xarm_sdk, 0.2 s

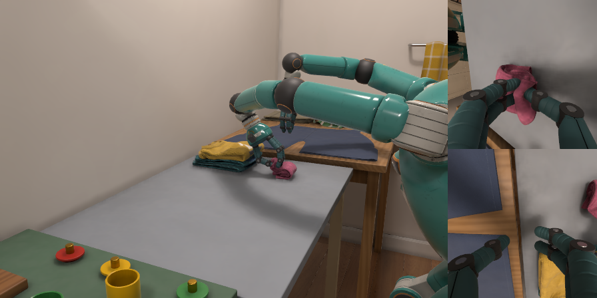R 575 -184 128, 1 0 -100, -10 100 0, 34, tips 0 -27 145, 12 25 147, -12 25 147. L 536 7 41, -54 -8 -84, 83 13 -55, 2, tips 0 9 143, 12 -10 145, -12 -10 145. Base. Camera 16 1133 425, 52 -81 -26, -84 -54 -1
right.set_servo_cartesian([575.2, -183.6, 128.0, -179.9, 0.6, -174.4])
right.set_gripper_position(232)
right.move_thumb(0.0, -26.6, 145.3)
right.move_index(11.5, 25.1, 146.6)
right.move_middle(-11.5, 24.9, 146.6)
left.set_servo_cartesian([536.3, 7.4, 40.8, -146.8, -0.3, 98.7])
left.set_gripper_position(10)
left.move_thumb(0.0, 8.5, 142.6)
left.move_index(11.5, -9.9, 145.2)
left.move_middle(-11.5, -10.3, 145.5)
base.move(0.0, 0.0, 0.0)

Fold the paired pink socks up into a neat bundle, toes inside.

right.set_servo_cartesian([575.0, -183.4, 127.9, -179.9, 0.6, -174.4])
right.move_thumb(0.0, -26.3, 145.2)
right.move_index(11.5, 25.0, 147.1)
right.move_middle(-11.5, 25.2, 146.5)
left.set_servo_cartesian([539.0, 8.8, 40.3, -151.8, -0.1, 98.7])
left.set_gripper_position(241)
left.move_thumb(0.0, 30.5, 145.6)
left.move_index(11.5, -28.9, 146.1)
left.move_middle(-11.5, -29.3, 146.5)
